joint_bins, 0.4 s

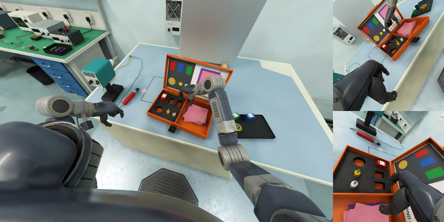R joints -5 44 -21 74 31 -79 -24, 567 32 92, 3 1 -100, 60 80 3, 64, tips 15 7 125, 24 86 126, 7 87 125, -10 40 65, -21 40 59. L joints 107 28 -56 128 66 -110 -33, 298 339 142, 0 0 -100, -90 43 0, 33, tips 15 -14 124, 15 -80 126, 7 -44 74, -10 -40 66, -22 -39 59. Torso joints 522. Base. Camera 101 21 615, 55 16 -82, 28 -96 0

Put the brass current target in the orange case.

155 94 136 181 98 110 158 171 128 128 128 128 128 128 128 128 128 128 128 128 128 127 129 128 128 128 128 128 128 128 90 128 128 128 128 128 128 128 128 128 128 128 128 128 128 128 128 128 128 128
